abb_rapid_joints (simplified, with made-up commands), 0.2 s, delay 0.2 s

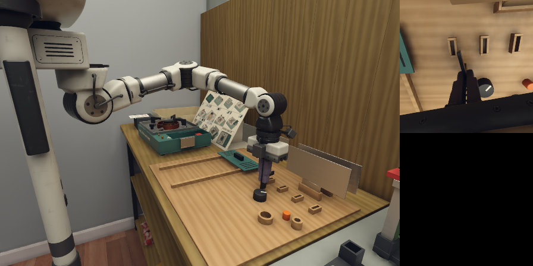R joints -11 103 101 101 79 77 -87, 643 -320 897, 0 -1 -100, 0 -100 1, 4. Torso joints 637. Base. Camera 139 -685 1217, 56 78 -29, 81 -58 1
MoveAbsJ [-10.8,103.0,100.5,100.7,78.7,77.2,-87.1], v10, fine, tool0;
g_MoveTo 3.8;
Set_torso [637.0];
Set_base [0.0,0.0,0.0];

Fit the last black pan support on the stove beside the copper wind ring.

MoveAbsJ [-15.6,106.8,94.3,103.1,74.2,82.0,-86.8], v300, fine, tool0;
g_MoveTo 0.1;
Set_torso [638.8];
Set_base [-0.2,0.2,0.0];
